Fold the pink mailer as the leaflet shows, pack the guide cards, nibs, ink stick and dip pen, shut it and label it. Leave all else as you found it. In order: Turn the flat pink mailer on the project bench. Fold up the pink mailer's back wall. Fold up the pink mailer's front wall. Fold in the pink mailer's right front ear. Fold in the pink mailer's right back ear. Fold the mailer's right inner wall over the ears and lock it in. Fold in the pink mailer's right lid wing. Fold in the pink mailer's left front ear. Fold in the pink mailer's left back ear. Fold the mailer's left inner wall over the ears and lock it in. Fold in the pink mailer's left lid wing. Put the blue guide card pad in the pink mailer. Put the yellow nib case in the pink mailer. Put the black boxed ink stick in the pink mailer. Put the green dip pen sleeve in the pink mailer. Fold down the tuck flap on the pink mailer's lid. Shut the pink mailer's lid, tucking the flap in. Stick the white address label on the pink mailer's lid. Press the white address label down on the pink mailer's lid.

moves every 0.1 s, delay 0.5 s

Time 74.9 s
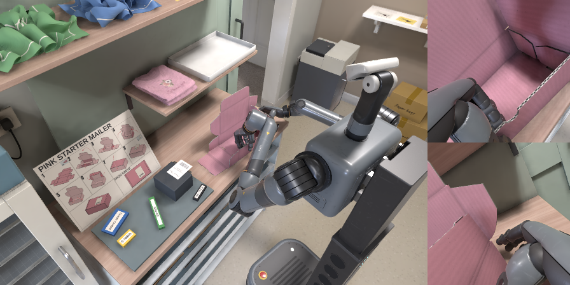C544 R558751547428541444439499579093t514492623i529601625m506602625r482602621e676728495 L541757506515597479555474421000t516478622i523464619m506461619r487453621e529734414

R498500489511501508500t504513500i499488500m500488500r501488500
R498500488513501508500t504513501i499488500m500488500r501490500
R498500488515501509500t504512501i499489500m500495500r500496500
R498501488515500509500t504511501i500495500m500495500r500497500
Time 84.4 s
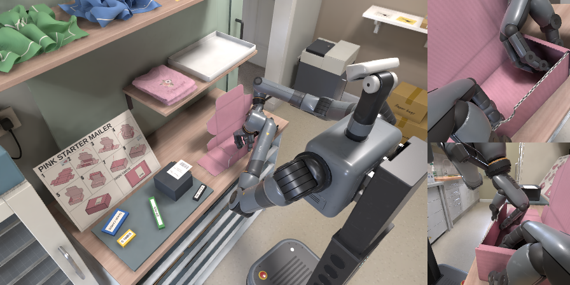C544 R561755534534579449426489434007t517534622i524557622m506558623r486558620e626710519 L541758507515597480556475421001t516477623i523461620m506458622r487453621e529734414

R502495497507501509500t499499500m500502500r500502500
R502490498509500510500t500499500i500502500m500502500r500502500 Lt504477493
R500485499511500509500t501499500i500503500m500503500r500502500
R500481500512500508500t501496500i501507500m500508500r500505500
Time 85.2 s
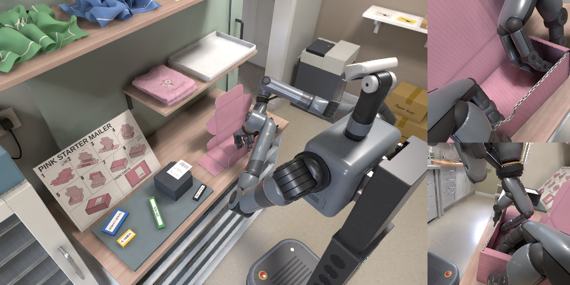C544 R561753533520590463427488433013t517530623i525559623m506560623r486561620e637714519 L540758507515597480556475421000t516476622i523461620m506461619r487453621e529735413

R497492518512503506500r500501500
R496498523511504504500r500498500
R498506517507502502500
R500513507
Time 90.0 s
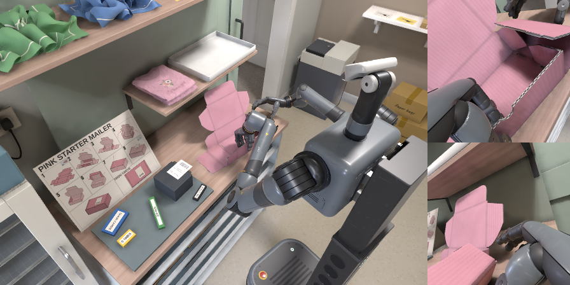C544 R565748560436545437424476560094t517492623i529602625m506602625r482602621e666727503 L541758508511597480546477414000t516475622i523461620m506461620r487453621e527734413

hold
hold
hold
Lt503480495i499515491
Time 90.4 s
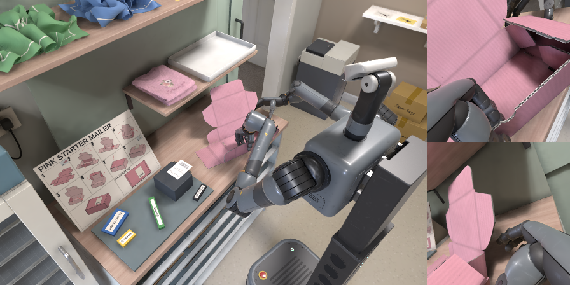C544 R563751562446540426419499559094t517492623i529602625m506602625r482602621e660722511 L541758508510597480543477412000t516475622i523461620m506461620r487453621e527734413

R500499499 L500500499
hold
hold
hold
R495501491 L500502500
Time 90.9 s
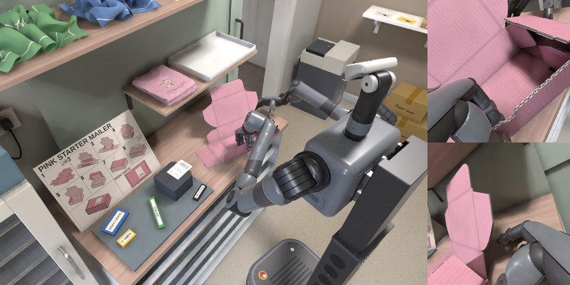C544 R563751562446540426419501559094t517492623i529602625m506602625r482602621e659722511 L541758508510597480543477413000t516475622i523461620m506461620r487453621e527734413

R490502482500501500500 L500504500
R488503479 L500506500499500499500
R489503480501501500500 L500507500
R493503485
R499501491e509501496
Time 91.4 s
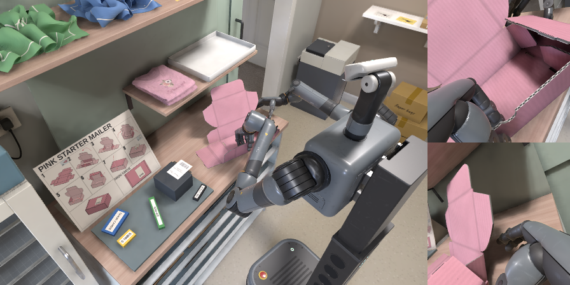C544 R563750562446540426419500559094t517492623i529602625m506602625r482602621e659722511 L541757508510597480543477413000t516475623i523461620m506461620r487453621e527734413

R505501488500501500500e516501493
R510501482500503500500e523503486
R513500479499504500500
R512499481499503500500i500499501
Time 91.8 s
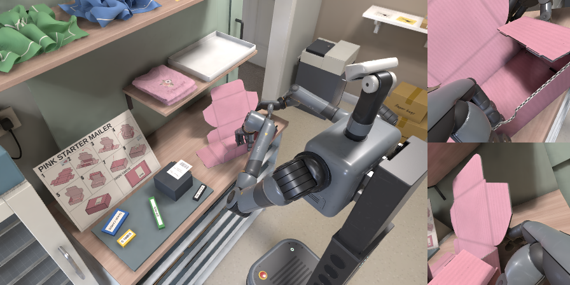C544 R558751554445541427420500560094t517492623i529602625m506602625r482602621e662725507 L541758508511597479543477413000t516476623i523462620m506461619r487453621e527734413

R507500488
Ri500496501
R499501499500500500500
R499501500i499495502
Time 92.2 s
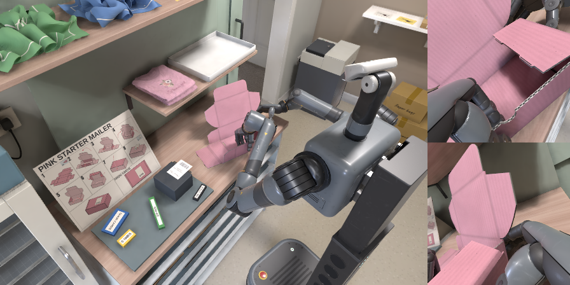C544 R560752548444541428421500562094t517492623i529603624m506602625r482602621e669726504 L541758508511597479543476413000t516476623i523462620m506461619r487453621e527734413

R499501499 Li499514491m500499501
R496501497500503500500i499494502
R493501493500506500500t501500499
R491501491500506500500
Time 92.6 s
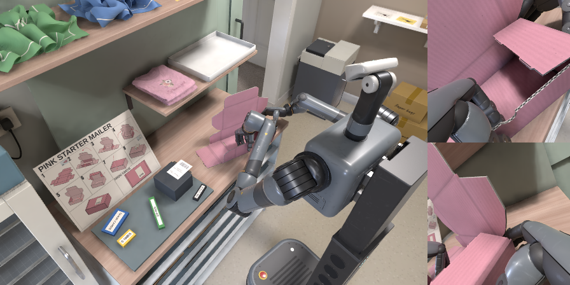C544 R564751542442541430423500564095t516492623i529605624m506602624r482602621e675726499 L541758508511597479543476413000t516476623i523462620m506461619r487453621e527734413

R490501491500504500500t502503500i499495501
R492502493499504500500t503505501 L500506500
R495503495499505500500t503507502
R500503497500510500500t504508502
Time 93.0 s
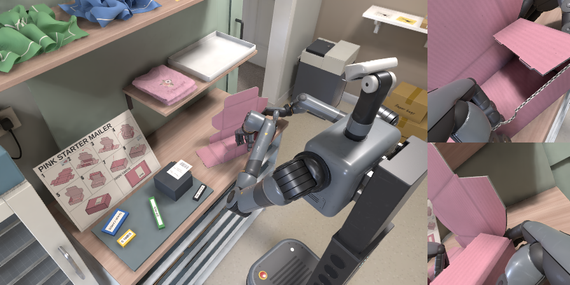C544 R563752542440541431424500566096t516491623i529603624m506602625r482602621e676726499 L541758508511597479543476413000t515476623i523463620m506461620r487453621e527734413

R503502497500516501500
R503502496500519501500
R502502496500518501500t505507502
R501502496500517501500i500498501
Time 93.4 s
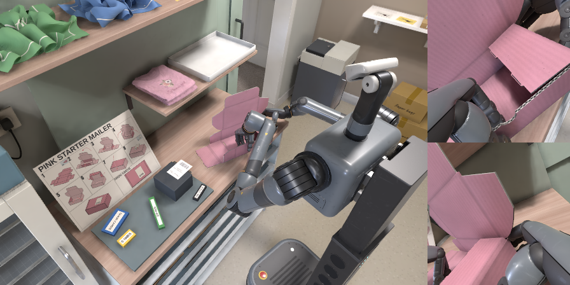C544 R561751541436541435429501570096t515489622i529601625m506602625r482602621e678727497 L541758508511597479543476413000t515476623i523463619m506460620r487453621e527734413

R499502496501517501500t506506502
R497502496501512501500t507506502i500499501
Rt508505502i500501500 Lt505478494m500501499
Ri500502499
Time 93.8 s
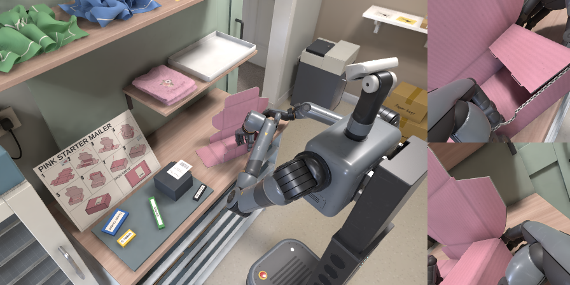C544 R564751542426541447442501582094t515490622i528600625m506602625r482602621e684726491 L541758508511597479543476413000t515476623i523463619m506460620r487453621e527734413

Rt509504501i500503499
R492503497t510504501
R487503499499499500500 L501506500501497500500
R482503503499496500500t510504501e491497518 L501505500503493501500
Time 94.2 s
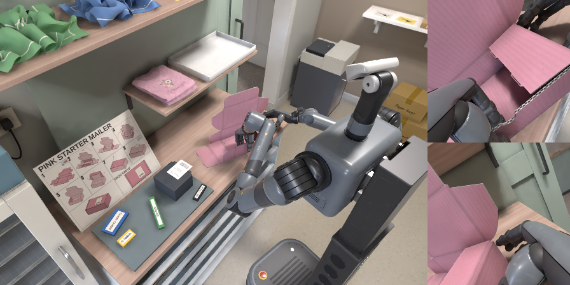C544 R567751542418541461458500591092t514492622i528599626m506602625r482602621e687729482 L541758507510597479543476413000t514476623i523463619m506460620r487453621e527734413

R480503505500495500500 L502505500504492502500
R481503505500494500500t510504501 L503505499504492502500t505476493i500506496
R481503504499494500500t510504501 L504505498503491501500
R481502504499496501500e484501514 L504505498503492501500
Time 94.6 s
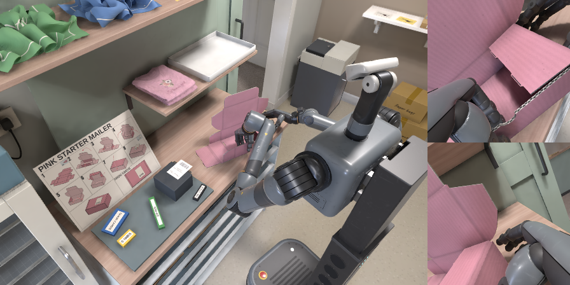C544 R567751542417541462458500591093t515492622i529601625m506602625r482602621e687729482 L541758507510597479543476413000t514477622i523463619m506461620r487453621e527734413

R486501501500499501500 L505506499502496501500
R491501499
hold
hold
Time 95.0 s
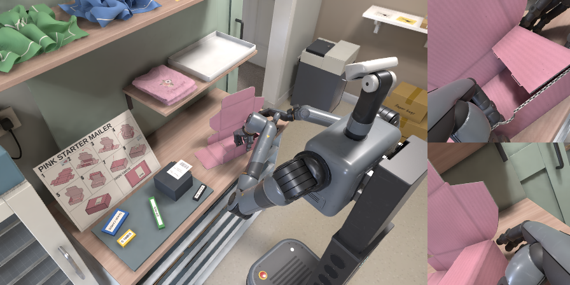C544 R562751544423541452447500585094t516491622i529601625m506602625r482602621e684724494 L540758507509598485553482417000t514475622i523462620m506460620r487453621e528735411

R498500494500507501500t505509503i500498500m500497500r500497500
R502499491502510504500t501513502i499492500m500492500r501492500
R501498489504507506500t501516501i499489500m500488500r501488500
R498500489506502507500t502513500i499490499m500488500r501488500
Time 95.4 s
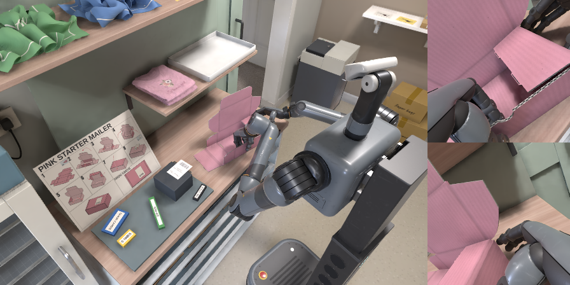C544 R558751546427541446441499580095t517490622i529601625m506602625r482602621e680723499 L539758507509599488560485421000t513473622i523460621m506459621r487453621e529736410

R496502489509500508500t503511500i500498500m500488500r501488500 L505506501500500499500
R496503489511500509500t503514500i500500501m500488500r501488500
R496502488514500509500t502515501i500499501m500488500r501488500
R496502487516501509500t502515501m500488500r501488500
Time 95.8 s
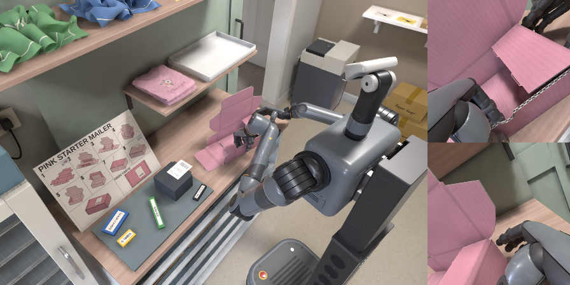C544 R560750545423540451445496583088t515493623i528598625m506599625r483599621e683723496 L539758507509599488560485421000t513473622i523460621m506459621r487453621e529736410

R496501487517502509500t502514501i500496501m500495500r500495500
R495501487517501509500m500495500r500495500
R495501487517500509500t504511500i499493502m500497500
R494500489517499509500t506502500i500495501m500498500r499506500
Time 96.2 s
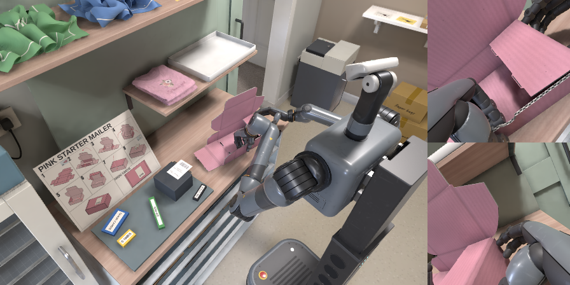C544 R562748542420537453444480580073t514502623i528599624m506583625r484583621e683727490 L540758506509599488560485421000t513474622i523460620m506459620r487453621e529736410

R493499490517497509500t507513498i499488501m500495498r499506500
R492498491516495508500t507524495i499481501m500491498
R492498493516494508500t508528493i499481500m500491497r500500499
R492497494515493508500t508524494i499486499m500491498r500496500
